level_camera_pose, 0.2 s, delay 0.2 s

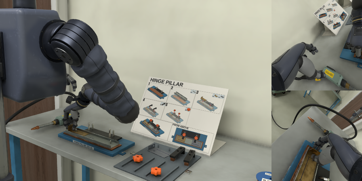R -293 495 1311, -2 100 1, -80 -3 60, 20, tips 16 29 124, 24 65 126, 6 65 125, -10 41 64, -22 39 58. L -359 366 1490, 27 96 -10, -94 24 -22, 74, tips 15 -2 125, 23 -91 125, 7 -91 125, -10 -40 66, -22 -39 59. Base. Camera 535, 1 23 97, 100 -3 0
R427624578498600501420497560020t500500500i500500500m500500500r500500500l500500500 L410591623527596490406524478074t500500500i500500500m500500500r500500500l500500500 B500500500

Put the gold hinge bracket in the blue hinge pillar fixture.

R427620578498600501420497560022t499498501m501500500r500500502l500500502 Lm500499500r500500499
